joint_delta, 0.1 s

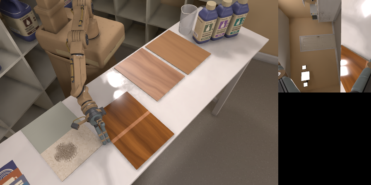R joints 62 82 45 -37 -47 -130, 444 -491 958, 84 -54 -12, -11 6 -99, 106, tips 0 -93 100, 10 93 102, -10 93 102. Torso joints 446. Camera 669 -721 1650, -24 54 -81, 91 41 0

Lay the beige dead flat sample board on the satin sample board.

R497448569421511544500t500499500i500504495m500505494
